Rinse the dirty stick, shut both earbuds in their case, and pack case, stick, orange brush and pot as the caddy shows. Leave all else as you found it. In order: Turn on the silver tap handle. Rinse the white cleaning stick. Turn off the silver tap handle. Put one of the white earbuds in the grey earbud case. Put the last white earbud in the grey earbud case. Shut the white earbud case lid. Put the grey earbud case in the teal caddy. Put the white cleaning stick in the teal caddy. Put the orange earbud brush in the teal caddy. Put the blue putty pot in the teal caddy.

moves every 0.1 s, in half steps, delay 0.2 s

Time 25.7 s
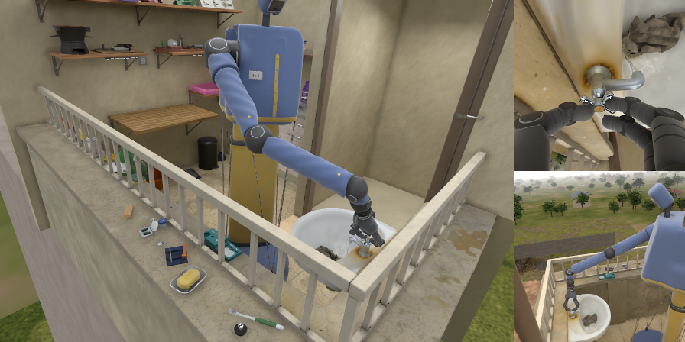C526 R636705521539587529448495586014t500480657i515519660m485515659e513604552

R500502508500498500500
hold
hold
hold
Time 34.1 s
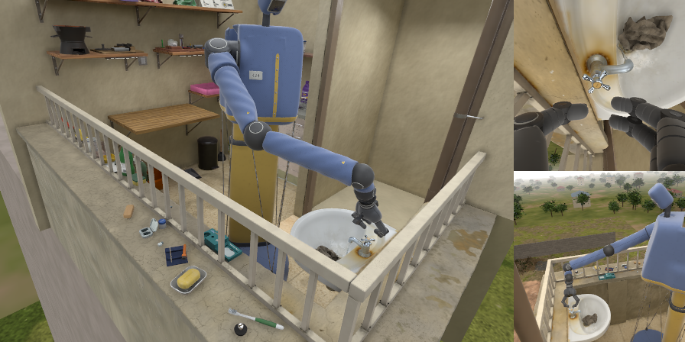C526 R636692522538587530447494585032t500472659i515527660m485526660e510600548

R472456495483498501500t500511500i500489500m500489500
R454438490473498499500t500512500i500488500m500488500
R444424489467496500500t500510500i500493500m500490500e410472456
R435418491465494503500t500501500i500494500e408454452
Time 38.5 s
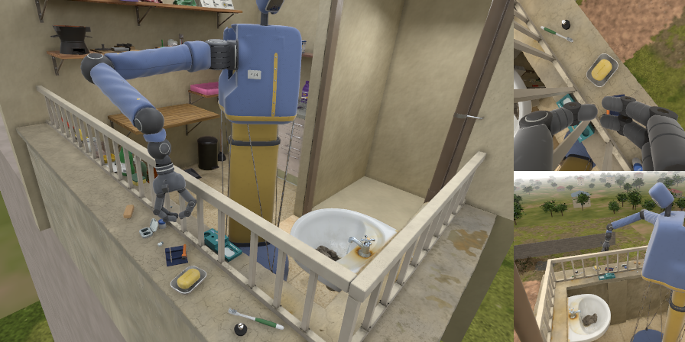C526 R438667484522597486403521488004t500486658i515513660m485513660e350548571

R475602521511480505500
R478602518511480505500
R482600516511482505500
R488584513510486504500
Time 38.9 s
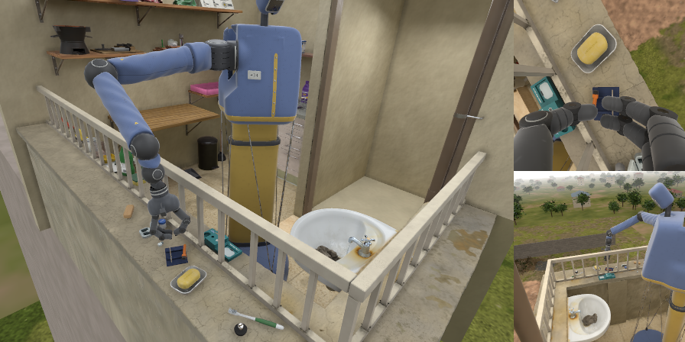C526 R432690488520598499405519475004t500486658i515513660m485513660e356554565

R493562510506488503500
R497532506501492501500
hold
hold
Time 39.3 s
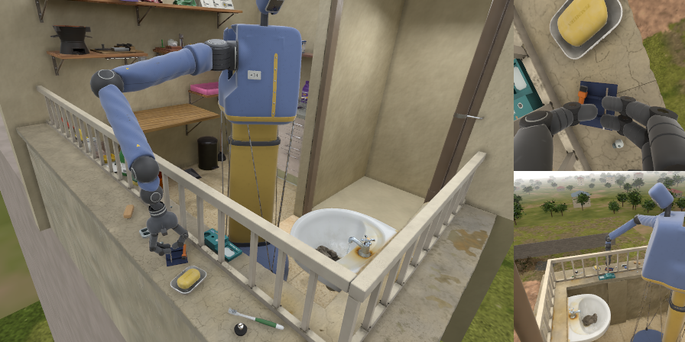C526 R429705490518598506408519467004t500486658i515513660m485513660e362560561

hold
hold
hold
hold
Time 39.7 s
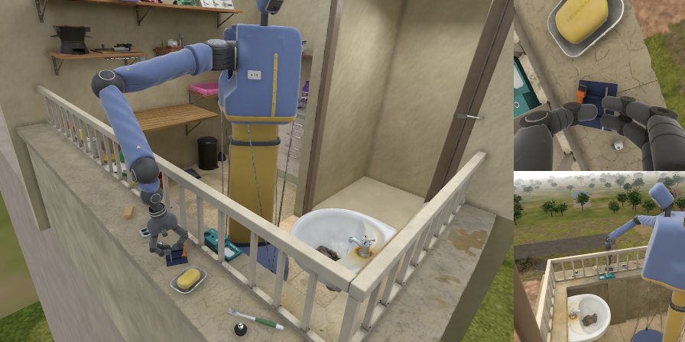C526 R429704490518598506408519467004t500486658i515513660m485513660e362560561

hold
R504496501
R504496498
hold
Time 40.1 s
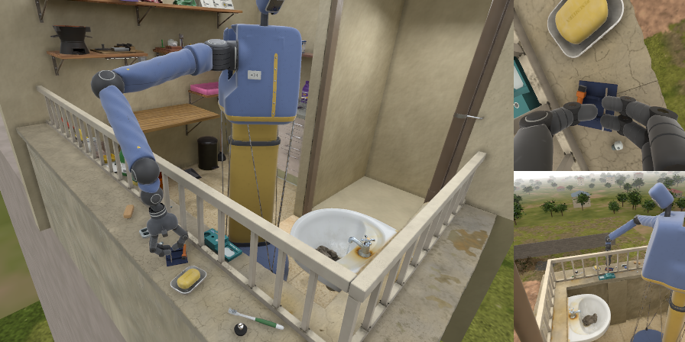C526 R430704490518598506408519467004t500486658i515513660m485513660e362560560

hold
hold
hold
hold
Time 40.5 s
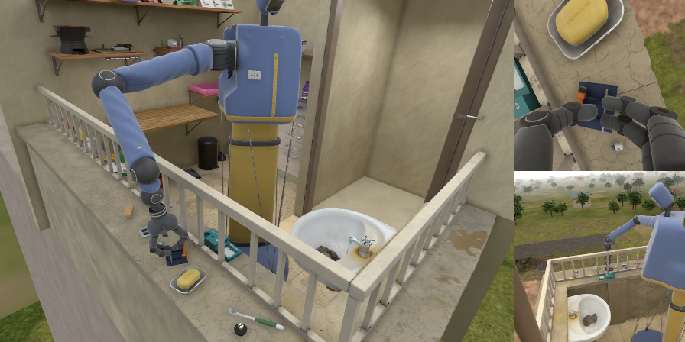C526 R430704489518598506407519467004t500486658i515513660m485513660e362560560

hold
hold
hold
hold
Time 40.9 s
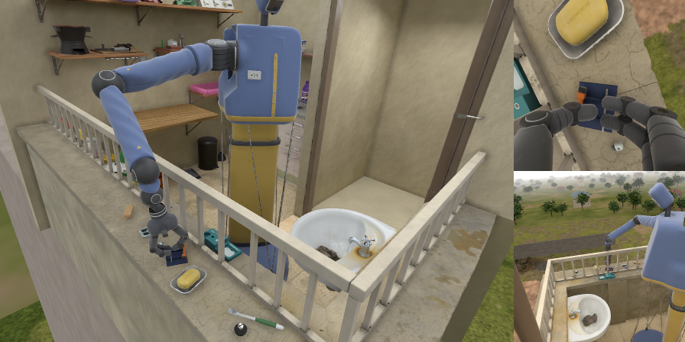C526 R430704489518598506407519467004t500486658i515513660m485513660e362560560

hold
hold
hold
hold
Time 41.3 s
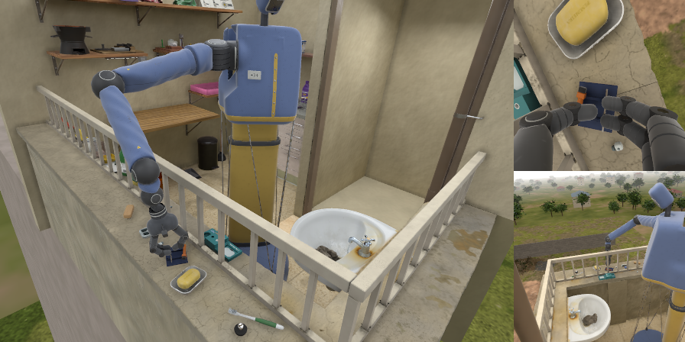C526 R430704489518598506407519467004t500486658i515513660m485513660e362560560

hold
hold
hold
hold
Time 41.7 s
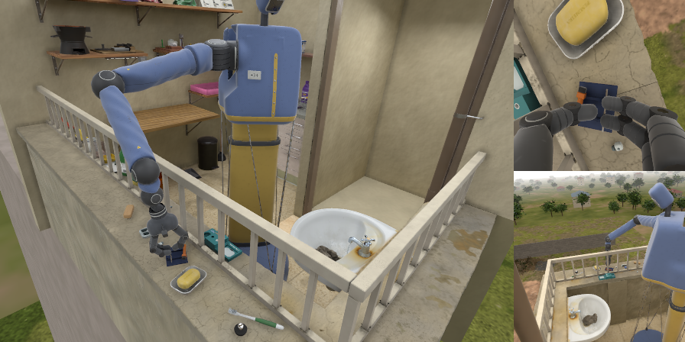C526 R430704489518598506407519467004t500486658i515513660m485513660e362560560

hold
hold
hold
hold
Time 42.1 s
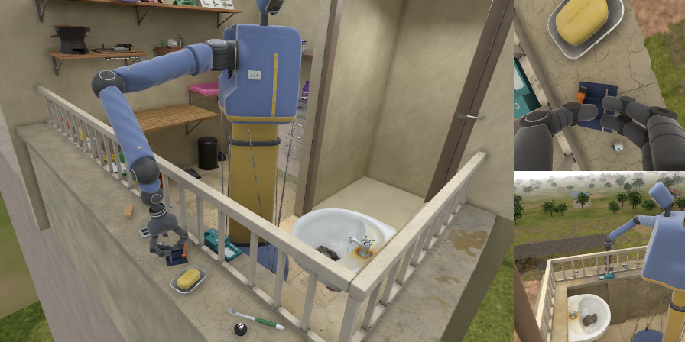C526 R430704489518598506407519467004t500486658i515513660m485513660e362560560

hold
hold
hold
hold
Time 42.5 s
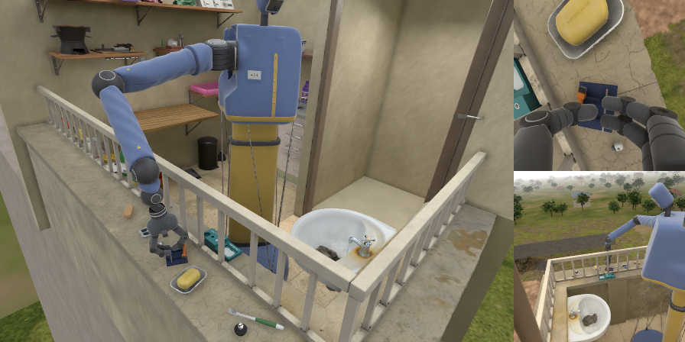C526 R430704489518598506407519467004t500486658i515513660m485513660e362560560

hold
hold
hold
hold
